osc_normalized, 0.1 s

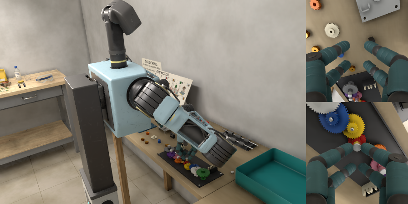R 307 -55 48, 0 0 -100, -82 57 0, 10, tips 19 -13 131, 19 13 131, -19 10 130, -19 -9 129. L 342 225 92, 0 0 -100, 97 -25 0, 21, tips 19 18 131, 19 -19 131, -19 -19 131, -19 19 131. Base. Camera -249 -930 727, 39 85 -36, 89 -45 -8

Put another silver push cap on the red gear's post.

[0.000, 0.003, -0.017, 0.000, 0.000, 0.000, 1.00, 0.000, 0.000, 0.000, 0.000, 0.000, 0.000, 0.000, 0.000, 0.000, 0.000, 0.000, 0.000, 0.000, 0.000, 0.000, 0.000, 0.000, 0.000, 0.62, 0.000, 0.000, 0.000, 0.000, 0.000, 0.000, 0.000, 0.000, 0.000, 0.000, 0.000, 0.000, 0.000, 0.000, 0.000]
